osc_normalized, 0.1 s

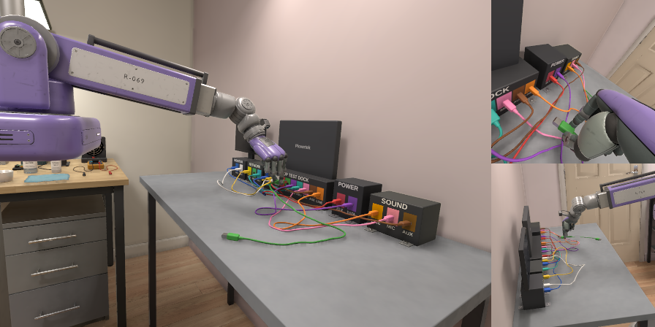R 638 -37 95, 18 10 -98, 37 -93 -3, 0, tips 17 42 122, 15 65 123, 7 33 70, -7 28 64, -17 31 57. Base. Camera 285 -716 248, 35 93 -14, 94 -34 5

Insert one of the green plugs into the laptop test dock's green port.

[0.024, 0.135, -0.026, -0.011, -0.001, -0.063, 1.00, 0.000, 0.000, 0.000, 0.000, 0.000, 0.000, 0.000, 0.000, 0.000, 0.000, 0.000, 0.000, 0.000, 0.000, 0.000, 0.000, 0.000, 0.000]
